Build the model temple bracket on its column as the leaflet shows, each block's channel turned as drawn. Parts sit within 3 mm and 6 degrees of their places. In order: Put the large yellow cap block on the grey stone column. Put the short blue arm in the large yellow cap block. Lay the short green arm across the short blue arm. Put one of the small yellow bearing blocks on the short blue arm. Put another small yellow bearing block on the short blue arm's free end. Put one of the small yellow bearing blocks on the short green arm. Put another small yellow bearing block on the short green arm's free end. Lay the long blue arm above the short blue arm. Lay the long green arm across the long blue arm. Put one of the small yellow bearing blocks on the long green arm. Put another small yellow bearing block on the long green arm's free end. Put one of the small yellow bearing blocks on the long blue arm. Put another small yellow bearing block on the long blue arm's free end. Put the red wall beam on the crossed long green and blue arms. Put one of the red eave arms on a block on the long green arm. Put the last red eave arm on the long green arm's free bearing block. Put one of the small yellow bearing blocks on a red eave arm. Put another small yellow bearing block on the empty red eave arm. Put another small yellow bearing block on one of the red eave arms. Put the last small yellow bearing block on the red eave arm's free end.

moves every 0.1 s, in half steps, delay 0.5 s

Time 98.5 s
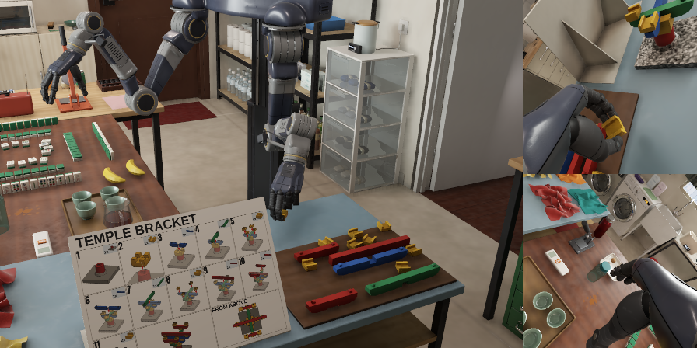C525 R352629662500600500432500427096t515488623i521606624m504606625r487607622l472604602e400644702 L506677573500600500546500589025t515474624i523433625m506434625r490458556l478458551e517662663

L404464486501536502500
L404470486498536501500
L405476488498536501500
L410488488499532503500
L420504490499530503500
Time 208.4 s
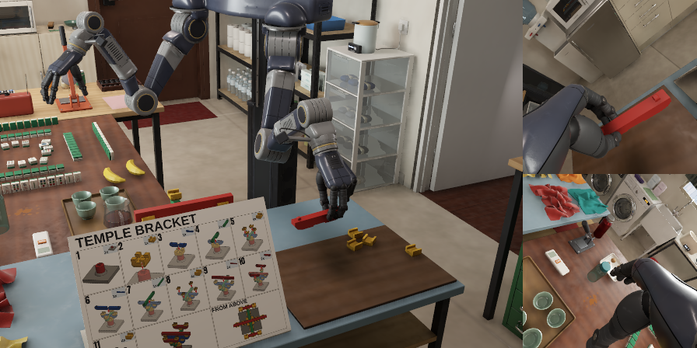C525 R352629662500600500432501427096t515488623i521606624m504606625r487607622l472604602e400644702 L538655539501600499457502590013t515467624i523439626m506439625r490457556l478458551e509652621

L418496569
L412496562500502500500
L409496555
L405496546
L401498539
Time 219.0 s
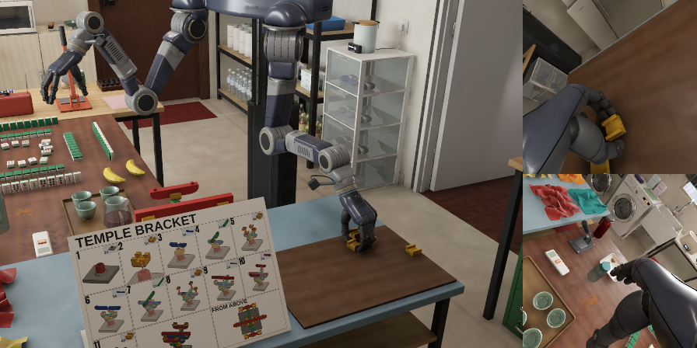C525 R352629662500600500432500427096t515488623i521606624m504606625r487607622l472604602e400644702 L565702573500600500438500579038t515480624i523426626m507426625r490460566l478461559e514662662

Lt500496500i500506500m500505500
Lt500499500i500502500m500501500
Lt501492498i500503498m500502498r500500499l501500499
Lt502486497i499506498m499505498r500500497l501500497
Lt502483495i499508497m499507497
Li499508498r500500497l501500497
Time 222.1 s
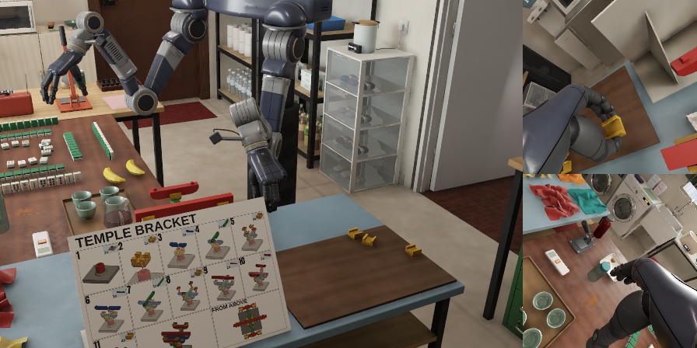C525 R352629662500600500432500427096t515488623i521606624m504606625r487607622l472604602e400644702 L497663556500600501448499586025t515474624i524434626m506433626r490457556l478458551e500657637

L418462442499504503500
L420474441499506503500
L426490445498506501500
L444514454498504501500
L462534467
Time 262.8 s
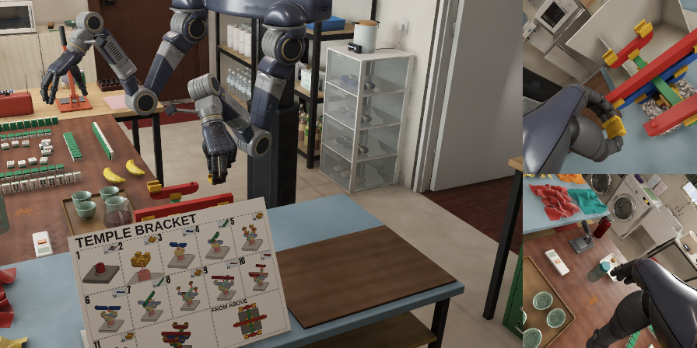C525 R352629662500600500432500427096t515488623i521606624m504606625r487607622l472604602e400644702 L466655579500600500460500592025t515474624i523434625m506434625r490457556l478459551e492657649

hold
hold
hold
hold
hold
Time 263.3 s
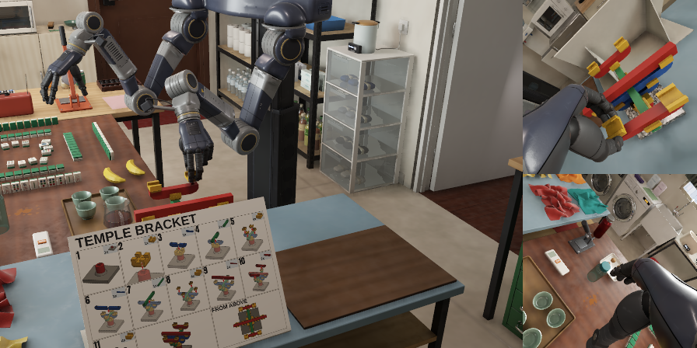C525 R352629662500600500432501427096t515488623i521606624m504606625r487607622l472604602e400644702 L455655579500600500461500592025t515474624i523434625m506434625r490457556l478459551e486654647

hold
L504498500
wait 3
L502502504499500498500
L503504505501498497500
hold
L504502503
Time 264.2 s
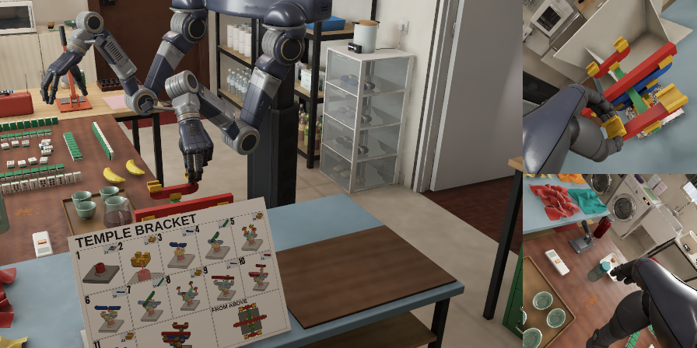C525 R352629662500600500432500427096t515488623i521606624m504606625r487607622l472604602e400644702 L456655578500600500461500592025t515474624i523434625m506434625r490457556l478459551e486654647

L503504501
hold
L503502501
L503504501
L501504502
L500504500
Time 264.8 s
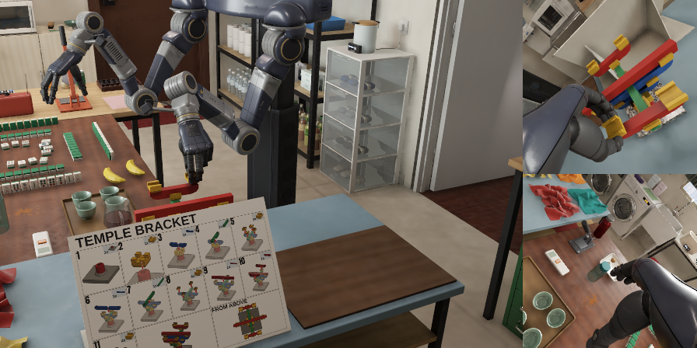C525 R352629662500600500432500427096t515488623i521606624m504606625r487607622l472604602e400644702 L456656579501600501460500592025t515474624i523434625m506434625r490457556l478459551e486655647

hold
L503500501
hold
hold
Lt501488497i500505499m499506498
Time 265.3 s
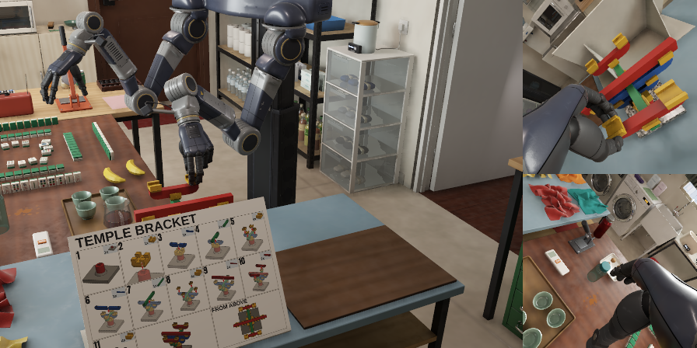C525 R352629662500600500432500427096t515488623i521606624m504606625r487607622l472604602e400644702 L456657579501600501460500592025t515474624i523434625m506434625r490457556l478459551e487655648

Lt500496499i500502499m500502499
Lt500501500i500499500m500499500
Lt500502500i500498500m500498500
Lt500503500i500497500m500497500
Lt500504500i500496500m500496500
Li500495500m500494500r500502504l500501502
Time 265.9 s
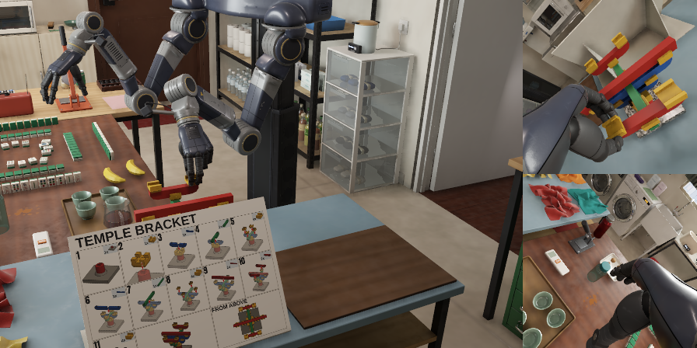C525 R352629662500600500432500427096t515488623i521606624m504606625r487607622l472604602e400644702 L456657579501600501460500592026t515475624i524434625m506434625r490457556l478459551e487655648

Ll500502505
Lr500502507l500501504
Lr500500504
Lr500500504l501500502
Lr500500502
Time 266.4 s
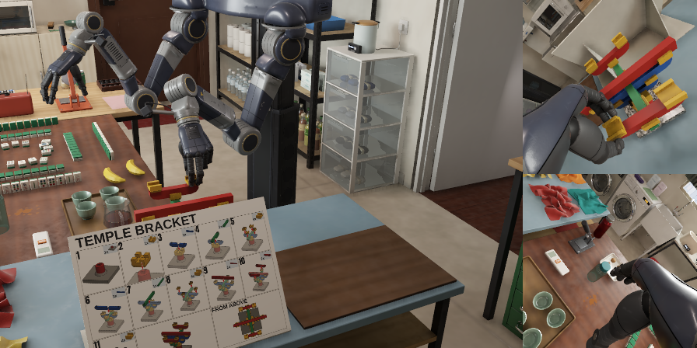C525 R352629662500600500432500427096t515488623i521606624m504606625r487607622l472604602e400644702 L456657579501600501460500592036t515479624i524429625m506429625r490458557l478459552e487655648

L503496501r500500502l500500502
L503480501r500500502l500500502
L504460500
L519446498r500501501e471482485
L536438491l500501501e463480493
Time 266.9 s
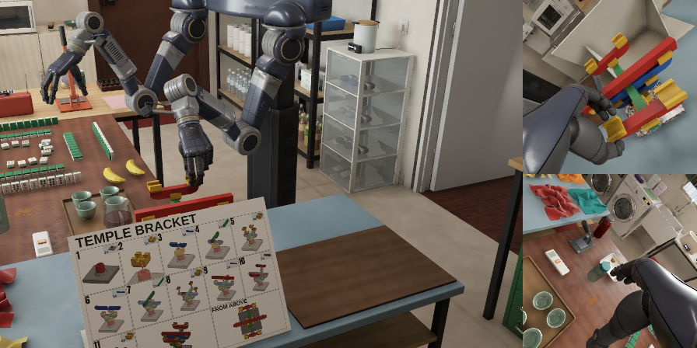C525 R352629662500600500432500427096t515488623i521606624m504606625r487607622l472604602e400644702 L456657579501600501460500592039t515480624i524427625m506426625r490459564l479460557e487655648

L552436488e455474499
L562440486t500504500i500495500m500496500e452470501
L561448488t500513500i500487500m500488500e456470501
L553460490t500515500i500485500m500486500l501500500e461472501
L540476492e473480500
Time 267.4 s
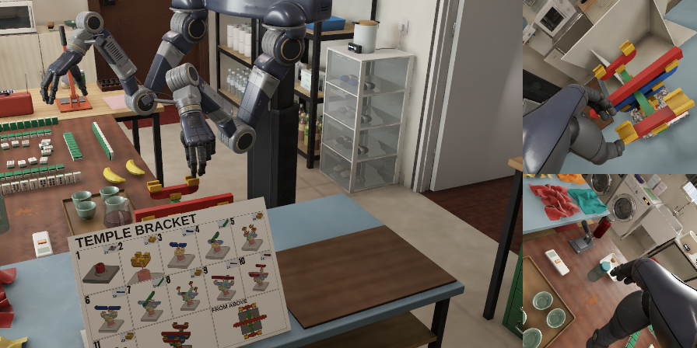C525 R352629662500600500432501427096t515488623i521606624m504606625r487607622l472604602e400644702 L459647578501600501460500592039t515480624i524427625m506426625r490460566l478461559e481651645

L530488494e487490500
L519496498e496496500
L506498499497500499500m500499500e498500501
hold
hold
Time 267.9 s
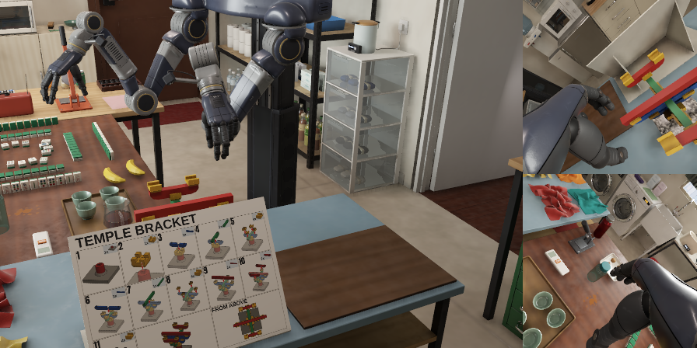C525 R352629662500600500432500427096t515488623i521606624m504606625r487607622l472604602e400644702 L473634575501600501460499592067t515494624i524412625m506412626r490460566l479461560e470644645

hold
hold
hold
hold
hold
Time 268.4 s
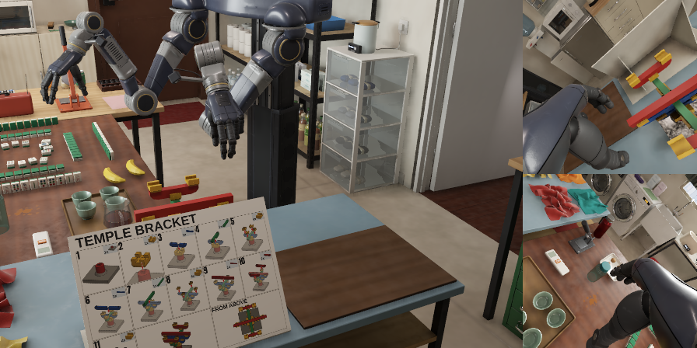C525 R352629662500600500432500427096t515488623i521606624m504606625r487607622l472604602e400644702 L475634574501600500460501592070t515496624i524411625m506411625r490460566l479461560e469644645

hold
hold
hold
hold
hold
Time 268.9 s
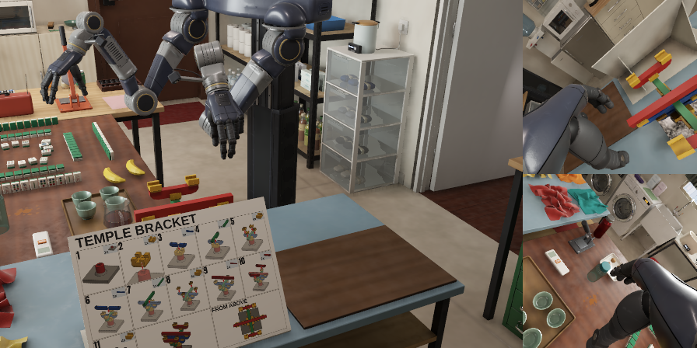C525 R352629662500600500432500427096t515488623i521606624m504606625r487607622l472604602e400644702 L476634574501600500460501592070t515496624i524411625m506411625r490460566l479461560e469644645

hold
hold
hold
hold
hold
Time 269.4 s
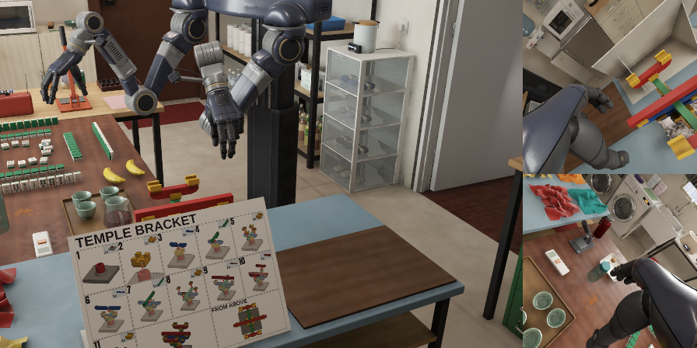C525 R352629662500600500432500427096t515488623i521606624m504606625r487607622l472604602e400644702 L475634574501600500460501592070t515496624i524411625m506411625r490460566l479461560e469644645

done
